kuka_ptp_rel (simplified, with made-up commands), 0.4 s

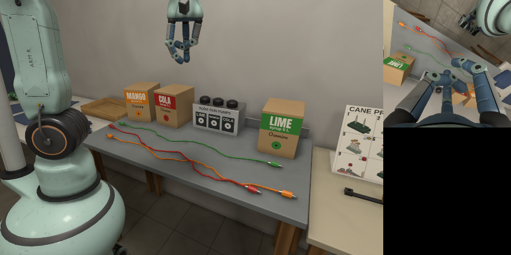R joints 54 -8 91 6 92 -143, 224 -262 458, 0 0 -100, 0 100 0, 27, tips 0 28 105, 16 9 146, -16 9 146. Torso joints 286. Base. Camera -274 -561 532, 78 45 -44, 49 -87 -2

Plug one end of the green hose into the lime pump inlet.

PTP_REL {A1 -8.58, A2 -3.07, A3 5.79, A4 0.66, A5 -2.44, A6 8.22}
GRIP(26.0)
SET_thumb({thumb_x 0.0, thumb_y -0.2, thumb_z -2.4})
